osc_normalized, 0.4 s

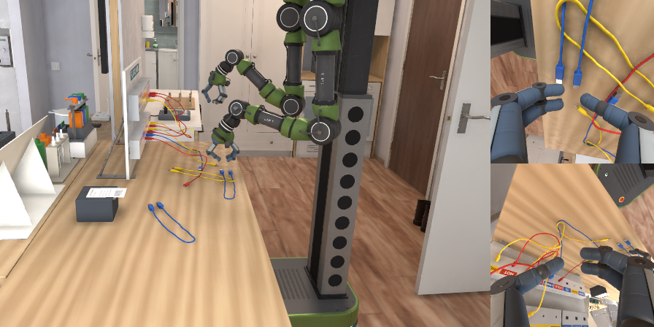R 412 -315 1034, 21 25 -94, -73 68 2, 21, tips 0 -20 129, 12 19 130, -12 18 130. L 377 10 859, -7 -22 -97, 99 6 -9, 21, tips 0 19 130, 12 -19 131, -12 -19 131. Base. Camera 529 1758 1429, -13 -94 -31, -99 12 5

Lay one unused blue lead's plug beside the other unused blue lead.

[0.028, -0.188, -0.004, 0.003, -0.010, 0.037, 0.67, 0.000, 0.000, 0.000, 0.000, 0.000, 0.000, 0.000, 0.000, 0.000, -0.005, -0.006, -0.048, -0.006, -0.003, 0.000, 0.67, 0.000, 0.000, 0.000, 0.000, 0.000, 0.000, 0.000, 0.000, 0.000, 0.000, 0.000, 0.000]
